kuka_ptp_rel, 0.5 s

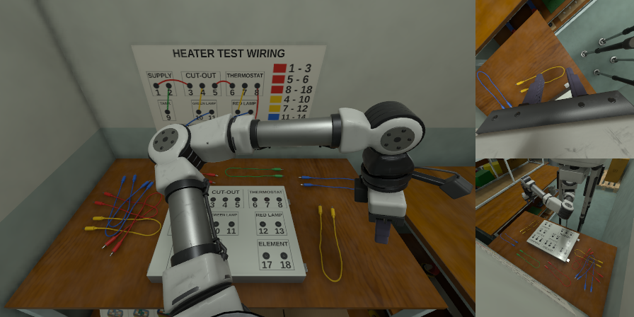R joints -25 101 66 125 63 84 10, 480 -291 251, -14 -29 -95, -90 43 0, 44. Torso joints 669. Base. Head 0 39. Camera 256 0 612, 78 0 -63, 0 -100 0

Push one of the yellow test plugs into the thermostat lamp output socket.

PTP_REL {A1 -9.65, A2 -1.59, A3 9.12, A4 8.06, A5 23.21, A6 -16.33, A7 -35.45}
